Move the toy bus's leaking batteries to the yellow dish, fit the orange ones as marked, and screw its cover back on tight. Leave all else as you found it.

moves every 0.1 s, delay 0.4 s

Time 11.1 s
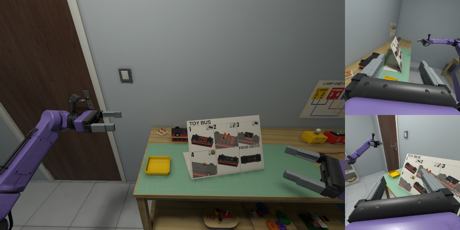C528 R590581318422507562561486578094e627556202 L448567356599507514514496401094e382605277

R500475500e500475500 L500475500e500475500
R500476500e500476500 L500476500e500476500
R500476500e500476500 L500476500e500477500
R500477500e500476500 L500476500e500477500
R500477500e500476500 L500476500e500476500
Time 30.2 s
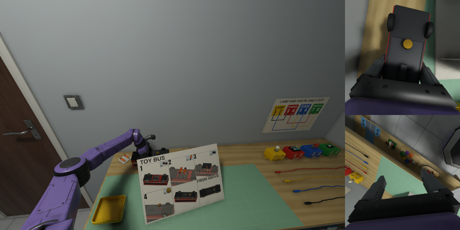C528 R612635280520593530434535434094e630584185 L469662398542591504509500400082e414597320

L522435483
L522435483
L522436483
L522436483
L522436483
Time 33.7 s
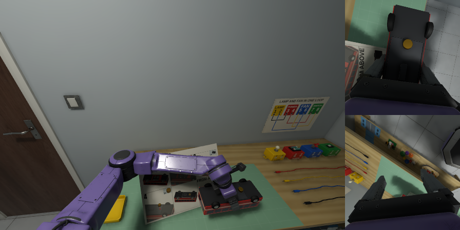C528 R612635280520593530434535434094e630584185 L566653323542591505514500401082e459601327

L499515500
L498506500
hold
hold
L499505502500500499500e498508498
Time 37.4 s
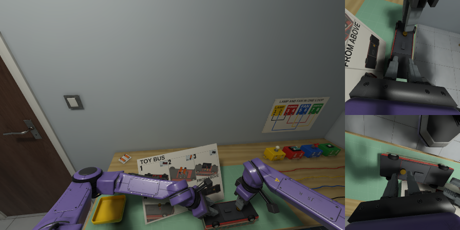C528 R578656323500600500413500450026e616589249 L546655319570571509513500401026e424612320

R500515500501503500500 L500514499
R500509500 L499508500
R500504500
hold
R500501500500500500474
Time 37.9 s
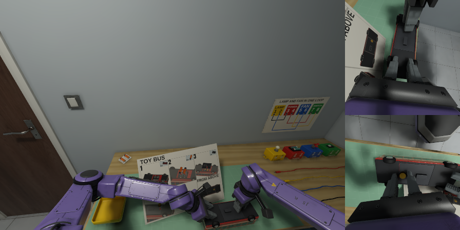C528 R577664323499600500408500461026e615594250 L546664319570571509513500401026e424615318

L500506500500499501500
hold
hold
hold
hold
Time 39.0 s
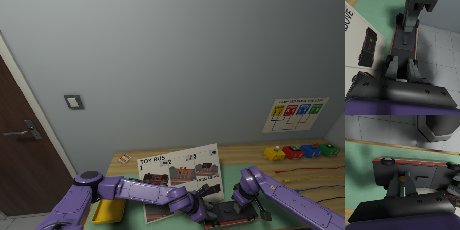C528 R577666324500600500420500441016e615593251 L546664319571570510514500401026e424616319

R500500501500430500500
R500500500500430500500
R500500500500430500500
R500500500500431500500e499494501
R500500500500431500500
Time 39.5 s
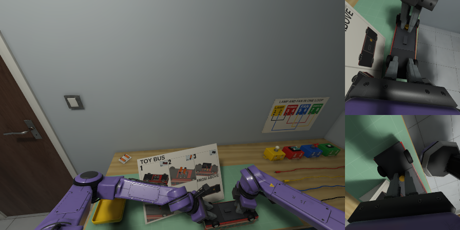C528 R577666324499600500513500401016e614588252 L546664319571570510514500401026e424616319

R500500500500431500500
R501500500500430500500
R501500501500430500500
R501500501500430500500
R501500501500431500500
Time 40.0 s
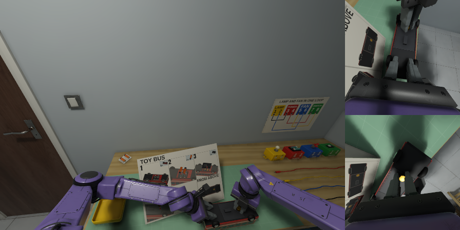C528 R577666323500600500593500464016e613585253 L546664319571570510514500401026e424616319

R501500501500431500500
R501500501500431500500
R501500501500430500500
R501500501500430500500
R501500501500430500500
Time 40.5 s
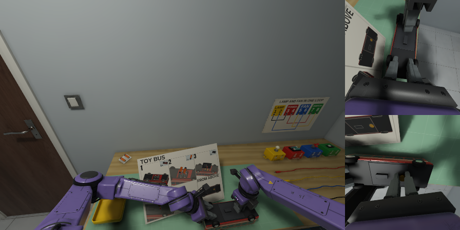C528 R578666324500600500582500557016e613581254 L546664319571570510514500401026e424616319

R501500501500431500500
R501500501500431500500
R501501501500431500500
R501501501500430500500
R501501501500434500500
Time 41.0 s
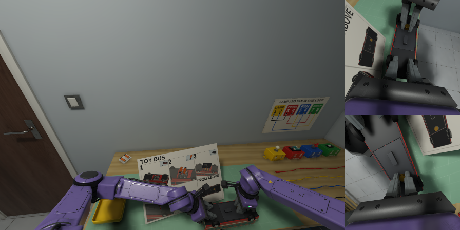C528 R578665324500600500489500599016e612579254 L546664319571570510514500401026e424616319

R501501501500454500500
R501501501500477500500
hold
hold
hold
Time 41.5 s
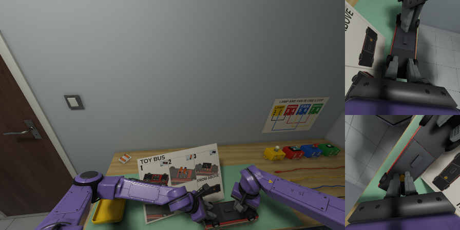C528 R578665324500600500409500541016e611577254 L546664319571570510514500401026e424616319

R501501501500525500510
R501501501500550500509
R500501501500568500500
R500500501500572500500e503507498
R500500501500573500500
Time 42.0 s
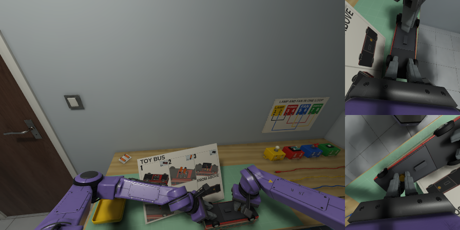C528 R578665324500600501407500536026e611577254 L546664319571570510514500401026e424616319

R500500500500573500500
R500501500500573500500
R500501500500573500500
R500501501500573500500
R501500501500573500500
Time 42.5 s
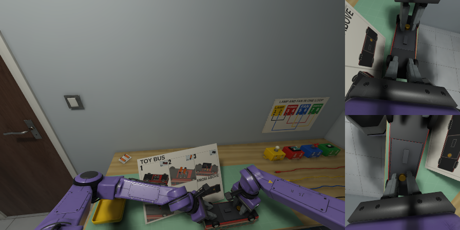C528 R578666324500600500488500599025e612580254 L546664319571570510514500401026e424616319

R501500501500572500500
R500500501500572500500
R500501500500572500500
R500501500500573500500
R500501501501573500500
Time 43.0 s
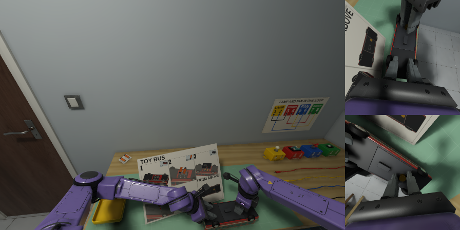C528 R578666324501600500578500562025e613582253 L546664319571570510514500401026e424616319

R500501501500573500500
R500501501500573500500e503512497 Le500501500
R501500501500573500500
R501501500500573500500
R500500501500572500500
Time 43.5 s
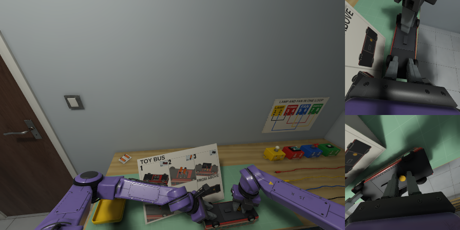C528 R577666324500600500585500447025e614585253 L546664319571570510514500401026e424616319

R500501500500572500500
R500501501500568500500
R500501500500548500500
R500500501500524500475
hold
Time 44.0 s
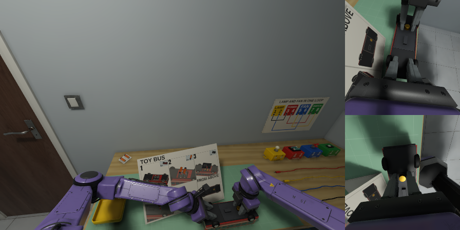C528 R578666324500600500489500401025e615590251 L546664319571570510514500401026e424616319

hold
hold
R501501501500496500500
R501501501500475500500
R501501501499451500500
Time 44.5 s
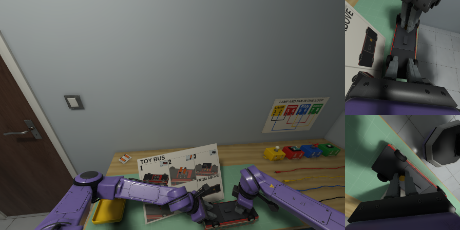C528 R577666324500600500449500414016e615591251 L546664319571570510514500401026e424616319

R501501501499434500500
R501501501500429500500
R501501501500428500500
R501501501500427500500
R501501501500427500500
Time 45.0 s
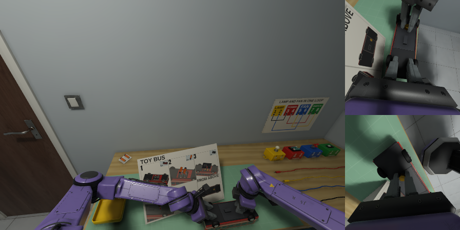C528 R578666324500600500494500400016e615589252 L546664319571570510514500401026e424616319

R501501501500427500500
R501501501500428500500
R501501501500428500500
R501501501500428500500
R501501501500427500500
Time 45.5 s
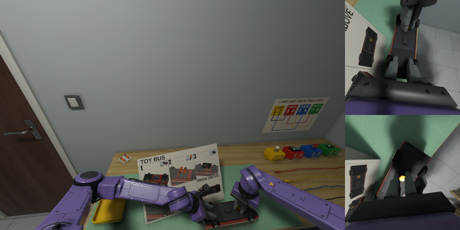C528 R578666324500600500587500451016e614585253 L546664319571570510514500401026e424616319

R501501501500427500500
R501501501500427500500
R501501501500427500500
R501501501500427500500
R501501501500427500500
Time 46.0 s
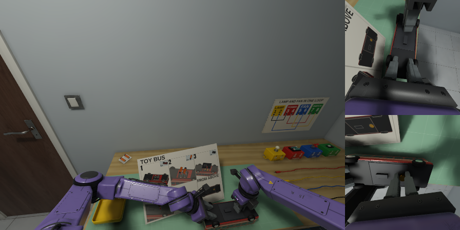C528 R578666324500600500582500558016e613581254 L546664319571570510514500401026e424616319

R500501501500427500500
R500501501500428500500
R500501501500427500500
R500501501500427500500
R500501501500431500500
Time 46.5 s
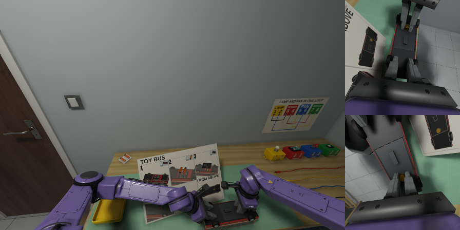C528 R578666324500600500472500596016e612578254 L546664319571570510514500401026e424616319

R501501501500452500500
hold
hold
hold
hold
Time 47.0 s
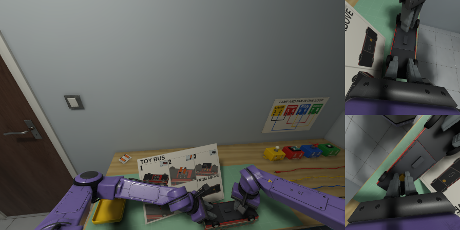C528 R578666324500600500407500536016e611576255 L546664319571570510514500401026e424616319

hold
R501501501500525500510e502505499
R501501501500550500509
R500501501500568500500
R500500501500572500500
R500501500500572500500
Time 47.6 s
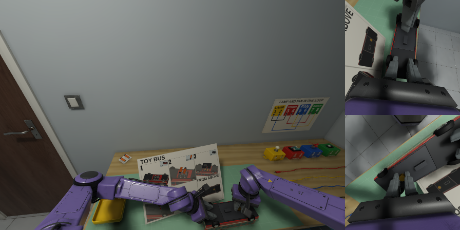C528 R578666324500600500410500544026e611577255 L546664319571570510514500401026e424616319

R500501500500573500500
R500501500500573500500
R500500501500573500500
R500500501501572500500
R500500501501572500500
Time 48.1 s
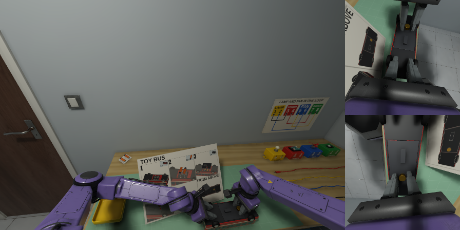C528 R578666324500600500488500599025e612579254 L546664319571570510514500401026e424616319

R500501500500573500500
R501501501500573500500
R500501501500573500500
R501501500500573500500e503511498
R500500500500573500500
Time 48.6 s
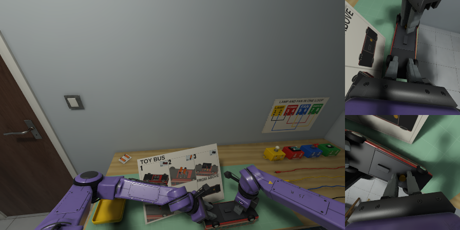C528 R578666324500600500584500554025e613582253 L546664319571570510514500401026e424616319

R500500501500572500500
R500501501500572500500
R500501501500573500500
R501501500500573500500
R500500501500573500500
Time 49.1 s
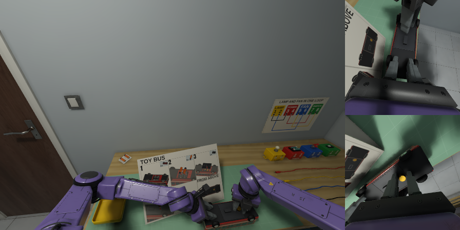C528 R578666324500600500585500447025e614586252 L546664319571570510514500401026e424616319

R500501500500572500500
R500501501500568500500
R500501500500548500500
R501500501500524500474
hold
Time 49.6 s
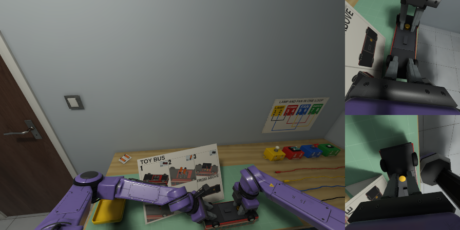C528 R578666324500600500489500401025e614589251 L546664319571570510514500401026e424616319

hold
hold
R500501501500496500500
R500501501500475500500
R500501501500451500500
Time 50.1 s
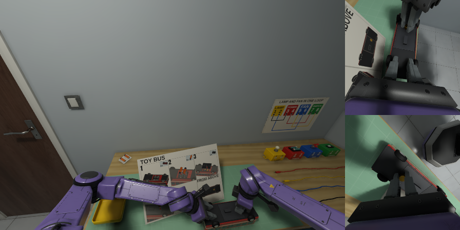C528 R578666324500600500449500414016e615591251 L546664319571570510514500401026e424616319

R500501501500434500500
R500501501500429500500
R501501501500428500500
R501501501500427500500
R501501501500427500500
R501501501500427500500
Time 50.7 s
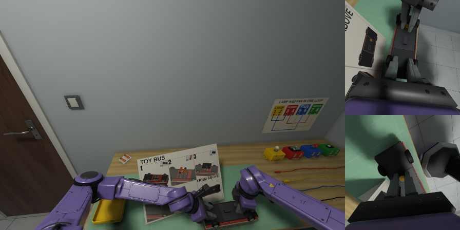C528 R578666324500600500505500400016e614588252 L546664319571570510514500401026e424616319

R501501501500428500500
R501501501500428500500e498495502
R501501501500427500500
R501501501500427500500
R501501501500427500500
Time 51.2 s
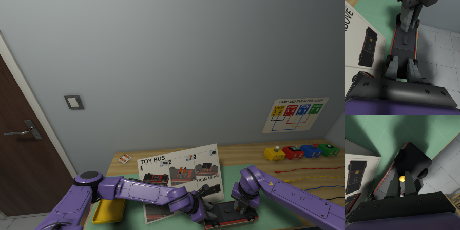C528 R578666324500600500596500472016e613584253 L546664319571570510514500401026e424616319

R501501501500427500500
R501501501500427500500
R501501501500427500500
R501501501500428500500
R501501501500428500500
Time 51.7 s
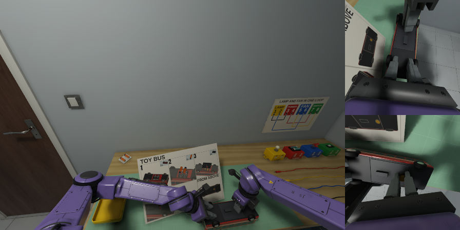C528 R578665324500600500567500574016e612580254 L546663319571570510514500401026e424616319

R501501501500428500500
R501501501500427500500
R501501501500427500500
R501501501500431500500
R501501501500452500500
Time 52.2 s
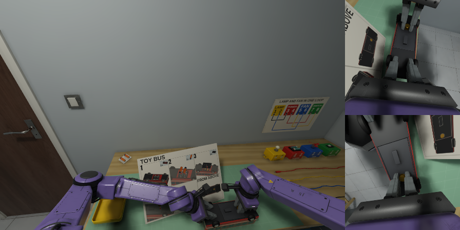C528 R578665324500600500462500593016e612578254 L546663319571570510514500401026e424616319

R501501501500476500500
hold
hold
hold
R501501501500525500510
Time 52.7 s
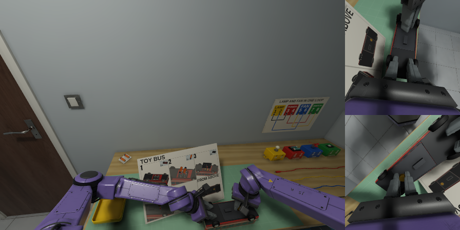C528 R578665324500600500405500531016e611576255 L546663319571570510514500401026e424616319

R501501501500550500509
R500501501500568500500
R500501500500572500500
R500500500500573500500
R500500501500573500500e503507498
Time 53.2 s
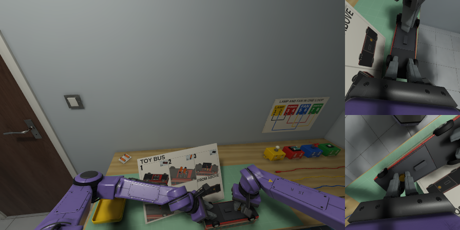C528 R578665324500600500410500544026e611577254 L546663319571570510514500401026e424616319

R500501501500573500500
R500501501500573500500
R500501501500573500500
R500500501500572500500
R501501500500572500500
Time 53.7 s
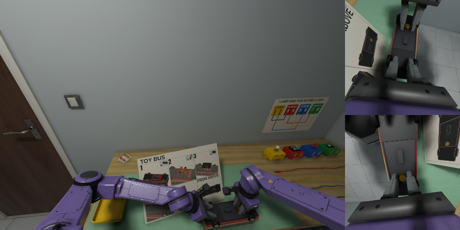C528 R578665324500600500500500600025e612579254 L546664319571570510514500401026e424616319

R501501500500572500500
R500501500500573500500
R500501500500573500500
R500500501500573500500
R500500501500573500500e503510498
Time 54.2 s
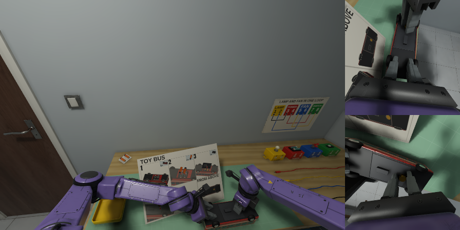C528 R578666324500600500590500544025e613582253 L546664319571570510514500401026e424616319

R500501501500573500500
R500501501500573500500
R501501501500572500500
R501500501499572500500
R500500500499572500500
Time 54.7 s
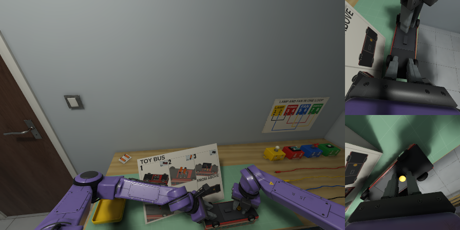C528 R577666323499600500578500438025e614586252 L546664319571570510514500401026e424616319

R500501500500569500500
R500501501500548500500
R500501501500524500475
hold
hold
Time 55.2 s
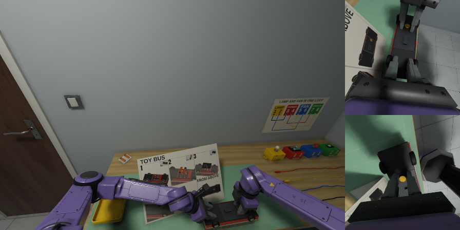C528 R578666324500600500468500405025e615589251 L546664319571570510514500401026e424616319

hold
R500501501500496500500
R500501501500475500500
R500501501500451500500
R500501501500434500500
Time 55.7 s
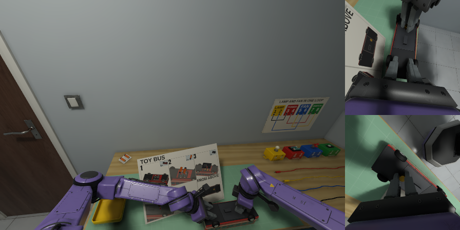C528 R578666324500600500449500414016e615590251 L546664319571570510514500401026e424616319

R500501501500429500500
R500501501500428500500
R500501500500427500500
R500501501500427500500
R501501501500427500500e499495501
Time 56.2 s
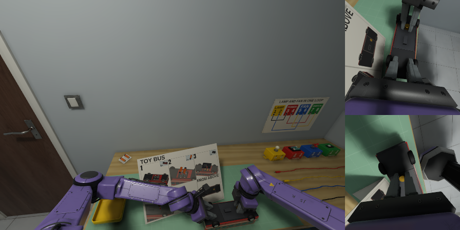C528 R578666324500600500516500401016e614587252 L546664319571570510514500401026e424616319

R501501501500427500500
R501501501500428500500
R501501501500428500500
R501501501500427500500
R501501501500427500500
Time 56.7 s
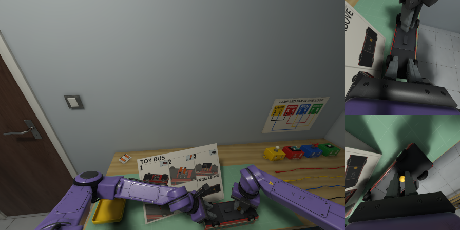C528 R578666324500600500596500472016e613584253 L546664319571570510514500401026e424616319

R501501501500427500500
R501501501500428500500
R501501501500427500500
R501501501500427500500
R501501501500427500500
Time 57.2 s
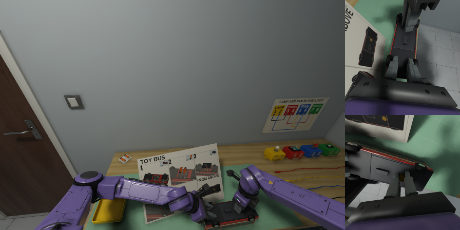C528 R578666324500600500567500574016e612581254 L546664319571570510514500401026e424616319

R500501501500428500500
R500501501500428500500
R500501501500427500500
R500501500500431500500
R501501501500452500500
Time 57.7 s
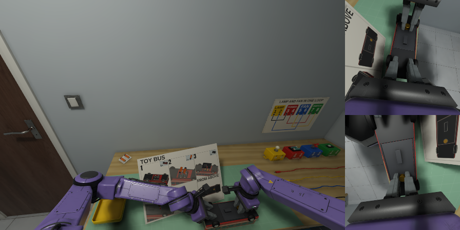C528 R578666324500600500462500592016e612578254 L546664319571570510514500401026e424616319

R501501501500476500500
hold
hold
hold
hold
